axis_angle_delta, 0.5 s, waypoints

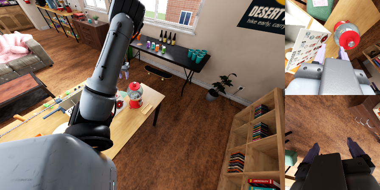R 602 -233 128, 0 0 -100, 0 -100 0, 94. L 135 714 349, 0 0 -100, 93 -37 0, 44. Base. Head 80 50. Camera 173 76 866, 11 63 -77, 98 -18 0

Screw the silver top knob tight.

done
